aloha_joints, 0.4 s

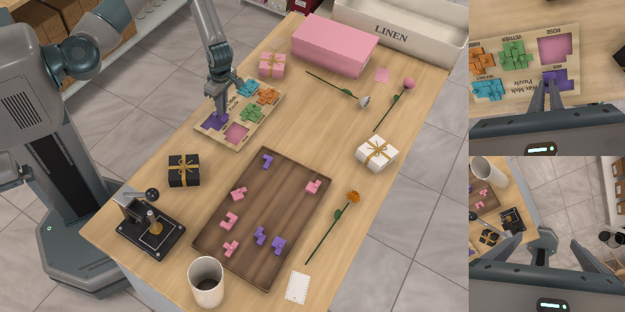R joints 119 15 -85 93 -61 100 -99, 520 1 402, 0 0 -100, 0 -100 0, 128. L joints 54 126 -89 127 89 -54 32, 166 632 55, 0 0 -100, 49 -87 0, 12. Torso joints 765. Base. Camera 1048 244 1142, -51 25 -82, 45 89 0
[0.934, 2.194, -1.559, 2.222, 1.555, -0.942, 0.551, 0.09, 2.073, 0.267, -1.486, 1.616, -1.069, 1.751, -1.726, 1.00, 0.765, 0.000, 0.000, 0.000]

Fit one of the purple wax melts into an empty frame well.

[0.932, 2.175, -1.588, 2.213, 1.528, -0.916, 0.566, 0.05, 2.073, 0.268, -1.486, 1.616, -1.069, 1.751, -1.726, 1.00, 0.765, 0.000, 0.000, 0.000]
